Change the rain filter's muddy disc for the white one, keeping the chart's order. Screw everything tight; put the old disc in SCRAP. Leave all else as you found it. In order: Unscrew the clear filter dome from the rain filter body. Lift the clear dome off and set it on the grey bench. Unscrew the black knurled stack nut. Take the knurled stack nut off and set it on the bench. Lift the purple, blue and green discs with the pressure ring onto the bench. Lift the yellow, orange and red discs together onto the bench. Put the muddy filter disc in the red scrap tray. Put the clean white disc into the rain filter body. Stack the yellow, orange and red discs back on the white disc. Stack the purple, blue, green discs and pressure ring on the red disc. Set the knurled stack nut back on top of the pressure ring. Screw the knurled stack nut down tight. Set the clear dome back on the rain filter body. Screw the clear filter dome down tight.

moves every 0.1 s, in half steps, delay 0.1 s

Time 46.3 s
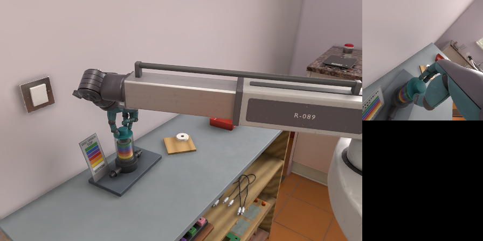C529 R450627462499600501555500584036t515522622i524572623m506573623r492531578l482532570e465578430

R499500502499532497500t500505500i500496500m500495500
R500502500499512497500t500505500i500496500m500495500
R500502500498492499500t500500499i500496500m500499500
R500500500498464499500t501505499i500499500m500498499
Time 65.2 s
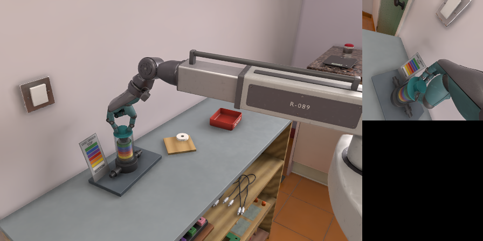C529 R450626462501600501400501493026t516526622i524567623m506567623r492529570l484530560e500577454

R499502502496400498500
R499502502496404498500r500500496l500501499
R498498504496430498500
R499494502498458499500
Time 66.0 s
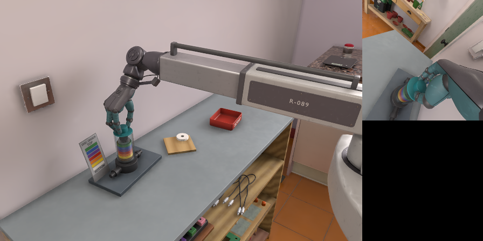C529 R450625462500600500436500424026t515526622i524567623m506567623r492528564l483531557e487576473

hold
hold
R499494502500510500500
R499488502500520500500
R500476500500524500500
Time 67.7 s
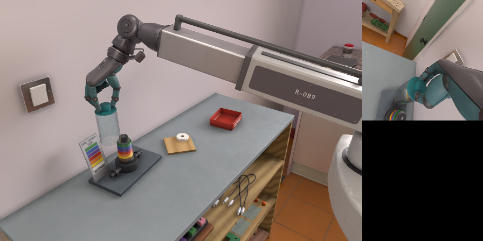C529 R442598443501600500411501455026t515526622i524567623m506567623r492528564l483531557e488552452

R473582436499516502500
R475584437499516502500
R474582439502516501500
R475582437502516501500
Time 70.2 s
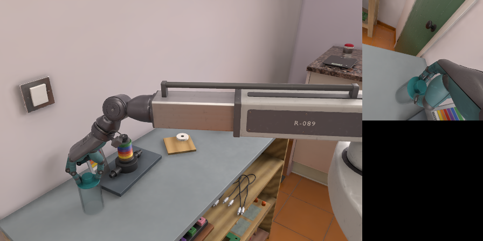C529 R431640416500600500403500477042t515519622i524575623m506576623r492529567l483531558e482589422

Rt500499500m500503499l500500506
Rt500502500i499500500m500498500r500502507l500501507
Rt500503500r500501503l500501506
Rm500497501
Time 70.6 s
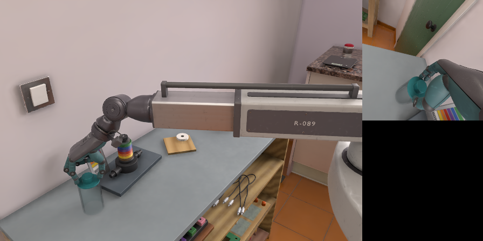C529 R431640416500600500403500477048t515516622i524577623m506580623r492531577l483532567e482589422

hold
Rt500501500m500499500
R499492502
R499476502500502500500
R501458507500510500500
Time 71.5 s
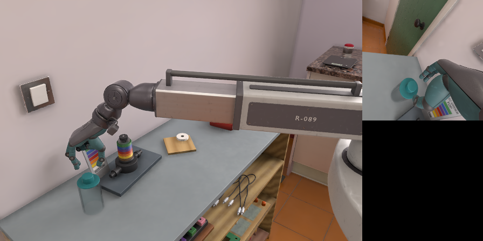C529 R433629420500600500400500497045t515517622i523577623m506578623r491532578l482532570e484580421

R518484542500564500500
R517490544502564501500
R515492543502564501500
R516490541502566501500
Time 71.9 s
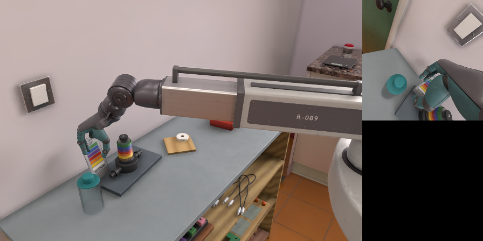C529 R436625429500600500409500541045t515517622i523577623m506578623r491532578l482532570e488577418

R518490542501566498500
R517490544501564498500
R515492543502564501500
R515492543502564501500
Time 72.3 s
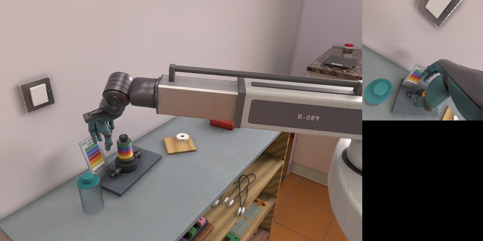C529 R440623437500600500437500578045t515517622i523577623m506578623r491532578l482532570e486575415

R517492544501566498500
R517492544501566498500
R515492543501564498500
R515494543501564498500
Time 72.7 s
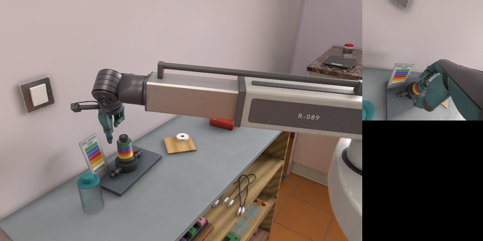C529 R444621446500600500479500598045t515517622i523577623m506578623r491532578l482532570e479574416

R517498544501564498500
R518502542501566498500
R517502544500566500500
R516506541500562500500
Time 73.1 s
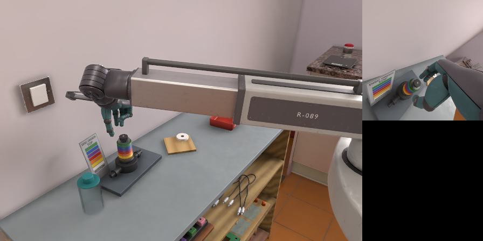C529 R447620454500600500526500597045t515517622i523577623m506578623r491532578l482532570e470573421

R516508541499560497500
R513516533499548497500
R507524519500528500500
R503524508500512500500
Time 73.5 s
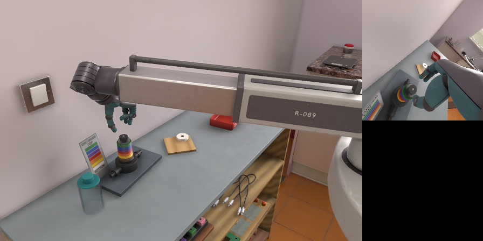C529 R450623461500600500560500580045t515517622i523577623m506578623r491532578l482532570e462574431

R500512504
hold
hold
hold
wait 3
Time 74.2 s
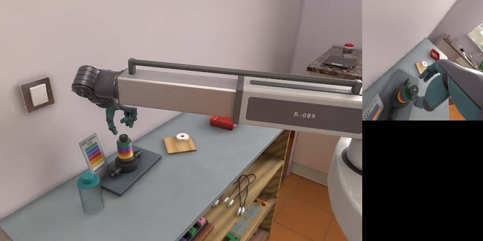C529 R450625462500600500562500578045t515517622i523577623m506578623r491532578l482532570e461577432

R500508500t500502500i500498500m500498500
R500516500t500504499l500501500
R499522502t500501500i500499500l500501501
R499522502t500502500i500498500m500498500
R501522503t500505499i500497500m500497499l501500500
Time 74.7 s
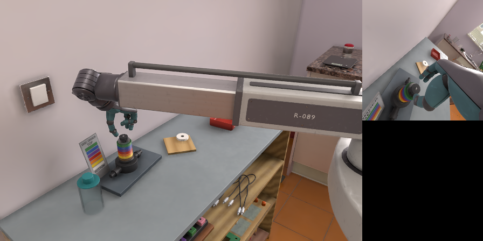C529 R450628462500600500562500578041t515520622i523576623m506576623r491532578l482532570e461579432

R502520501t499500500i500499500m500499500l500500501
R502518501t500501500i500499500m500499500
R499516502t501507499i500496500m500495500r500499497l500500499
R499510502t500500501i501500500m500500501r500499500l500500501
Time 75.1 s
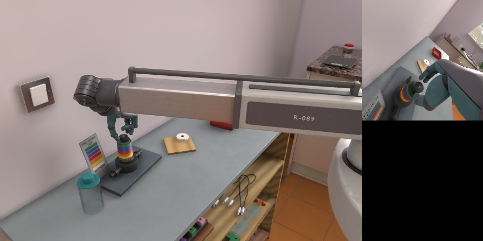C529 R450632462500600500562500578037t515521621i523574623m506574623r491532578l482532570e461583432

Ri500501500m500501500r499500500
Ri500502500r500500501
Rt500498500
Rt500503500i500498500m500498500
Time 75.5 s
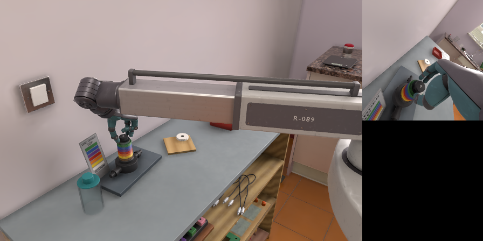C529 R450633462500600500562500578037t515522622i524573623m506573623r491531579l481532571e461584432

Rt500506500i500495500m500495500
hold
Rt500505500i500495500m500495500
Rt500505500i500495500m500495500
Rt500500499i500495500m500495500
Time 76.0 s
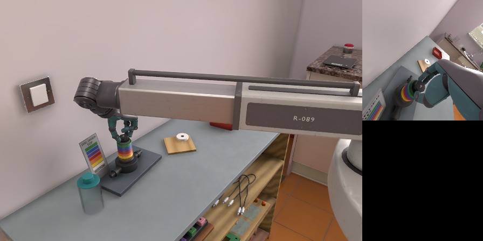C529 R450633462500600500562500578027t515527622i524568623m506568623r491531579l482532571e461584432

Rt500502499i500498500m500499500
Rt501510497i499496499m500497499r500500498l501500499
Rt502519494i499493498m500493497r500499496l502499496
Rt502524492i499490498m499490496
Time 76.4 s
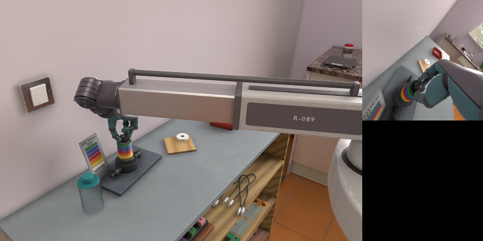C529 R450633462500600500562500578024t515527622i524566623m506566623r492531578l482532571e461584432

R499500502498498499500t502522492i499489497r500499496l502499496
R501500503498490499500m499490496r500499496l502499496
R501500503500478500500r500499496l501499496
R502500501500466500500m500490496r500499496l501499496
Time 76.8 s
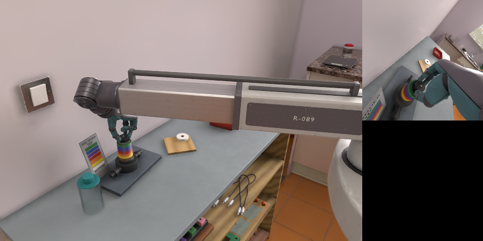C529 R450634462500600500560500580021t516529622i524565623m506565623r492530574l483531565e461584432

R502500501500456500500t501521492r500499496l501500497
R501500503500452500500r500499496l501500497
R501500503500452500500r500499496
R501500503500452500500
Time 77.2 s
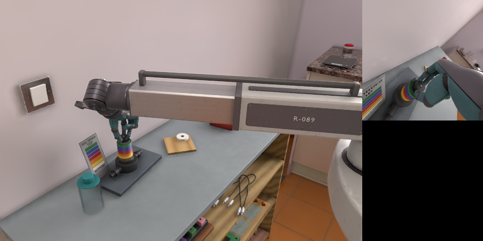C529 R450634462501600500534500594021t516529622i524565623m506565623r492529570l484530560e469584429

R499500502500454500500r500499496l500501499
R499500502500462500500
R501500503499474502500
R501500503499486502500t501521492r500500497l500501499
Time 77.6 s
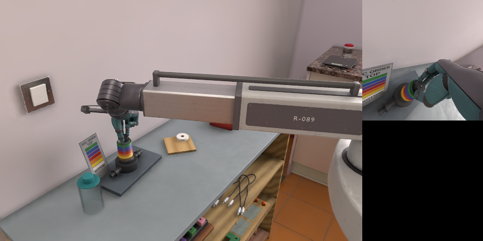C529 R450634462501600500503500600021t516529622i524565623m506565623r492528567l484530558e477584429

hold
R499500502
R499500502500500500500
R500500500500498500500t500520493i498490498r500501498
R500498500500494500500t500519493i498491498m500491496
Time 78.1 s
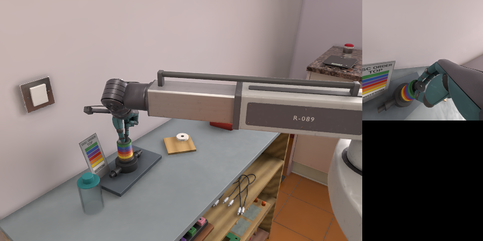C529 R450634462500600500497500600021t515529622i524565623m506565623r492528565l483531557e479584429

R499498502500484500500t500517494m500491497
R501498503500464500500m500491497
R501498503500442500500t501516495i499492498
R502500501498418499500m500492497
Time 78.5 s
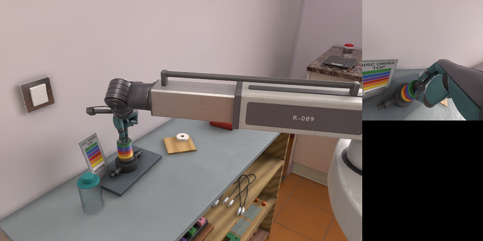C529 R450634462500600500484500599021t515529622i523565623m506566623r492528564l483531556e483584429

R502500501498398499500
R502500501499390502500t501515495
R499500502499388502500
R499500502497388501500
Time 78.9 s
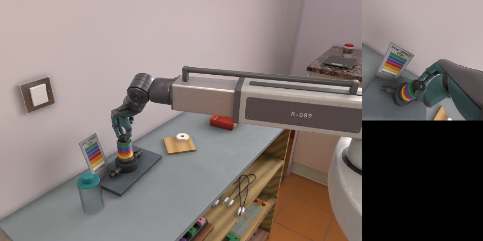C529 R450634462501600500425501567021t515530622i524566623m506566623r492528564l483531556e497584438

R499500502497388501500
R499500502497386501500
R499502502497386501500
R500502500498388499500
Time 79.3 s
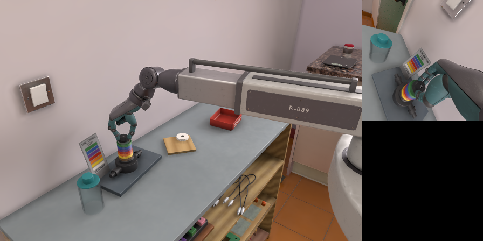C529 R450633462501600501400501492021t514529622i524565623m506566623r492528564l483531556e500583456

R498502499496386498500
R498502499496386498500
R498502499496392498500t502512497i499495499m500494498
R500500500496422498500t501504499i500499500m500498500r500500499
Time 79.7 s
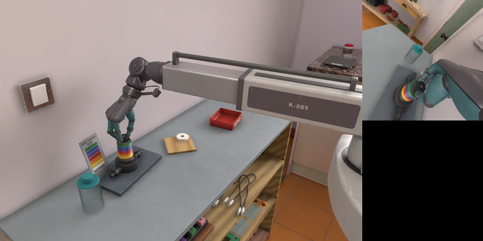C529 R450633462500600501437501422021t514529622i523564623m506566622r492528564l483531556e487584473

R500500500497454496500t500501500i500501500m500501500r500500501
R500502500499486497500t499500500i500501500m500502500r499500500
R500500500498510499500i500501500r500500499
R500500500500536500500t500500499i500502500m500502500r500500499
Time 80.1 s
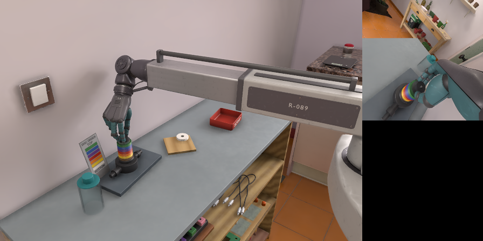C529 R450633462500600500471500404024t514527622i524566623m506567623r492528565l483531557e477584477

R500500500500558500500t500498499i500504500m500503500
R500500500500584500500t501494499i500507500m500506500r500500503l500499504
R499500502502604501500t501494500i500505500l499500504
R501498503502614501500t501497500i500503500r499502508l499500507
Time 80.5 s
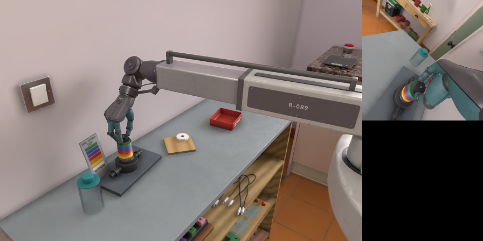C529 R450633462501600500437500423031t514524622i524570623m506570623r493528565l483531557e487584473

R502498501502614501500i500501500r499501506
R500498500502614501500l500501508
R499498502503612504500r499502506l500501506
R497498501503614504500r500501503l500501502
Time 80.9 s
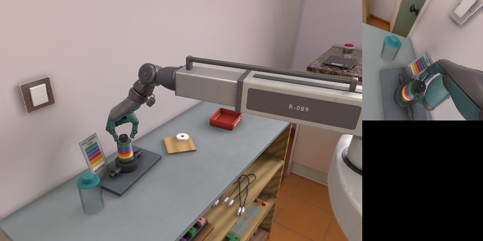C529 R451633462502600499400502493037t514521622i524573623m506574623r492529573l482531565e500583457

R498498499504612502500r500501503l500501502
R498498499504614502500l500501502
R497498501504614502500l500500503
R496498503504616500500
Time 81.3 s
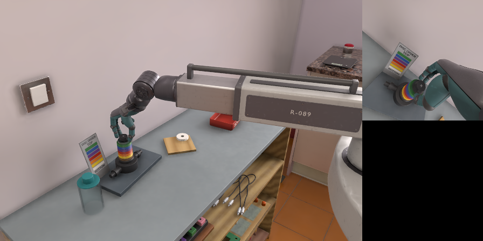C529 R451633461501600499426502567037t515521622i524573623m506574623r492531577l482532569e497583438

R496498503503614499500
R498498504503614499500
R498500504503614499500t500501500m500499500
R498500504503614499500t500504500i500497500m500496500
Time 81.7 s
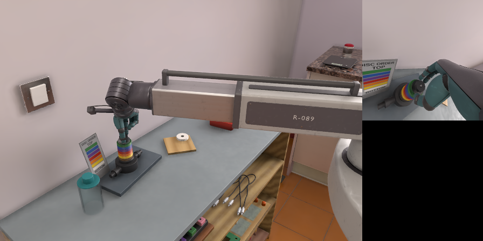C529 R450633462500600499499501600037t515521622i524573623m506574623r492531578l482532570e479583429

R499500502501608498500
R499498502501580498500t500504500i500497500m500496500
R498498504501546498500t500504500i500497500m500496500
R499498502499514497500i500497500m500496500
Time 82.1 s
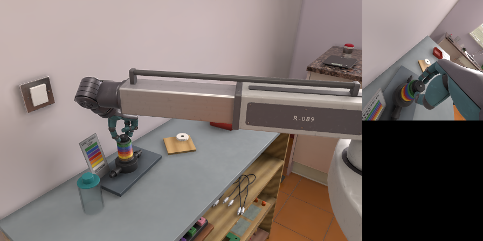C529 R450633462499600500565500576030t515525622i524570623m506570623r492531578l482532570e460584433

R499500502499490497500t500503500i500496500m500496500
R499500502500464500500t500499500i500496500m500496500
R501500503500440500500t500498500i500496500m500501500
R500500500498416499500t501504499i500499500m500499499
